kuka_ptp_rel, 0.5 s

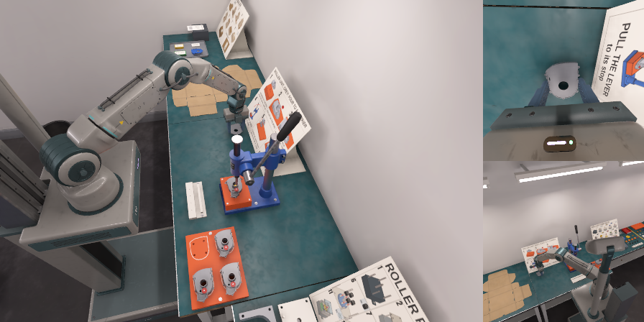R joints -36 68 -2 64 3 48 117, 593 370 23, -1 0 -100, 99 10 -1, 57. Torso joints 600. Camera 398 -526 888, 16 62 -77, 98 -22 2

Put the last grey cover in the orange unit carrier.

PTP_REL {A1 -0.04, A2 -2.54, A3 -0.13, A4 1.88, A5 0.07, A6 0.63, A7 -0.14}
GRIP(47.9)
